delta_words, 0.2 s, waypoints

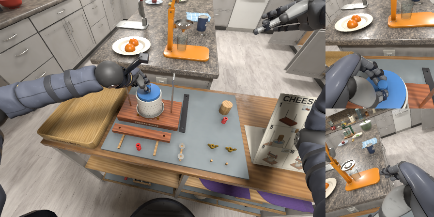R 292 159 450, -67 58 46, 57 0 82, 96, tips 15 -12 123, 21 106 124, 4 106 125, -13 107 122, -28 104 102. L -64 400 444, 47 87 12, 22 2 -97, 14, tips 14 -31 124, 24 -60 126, 6 -60 125, -10 -43 56, -22 -42 51. Base. Head 2 51. Camera 599, 0 77 63, 100 0 0

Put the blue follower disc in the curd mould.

R right 0t500500500 L down 2 close 14t503479492i498513496m500509496r500500500l500500500 B500500500 E500500
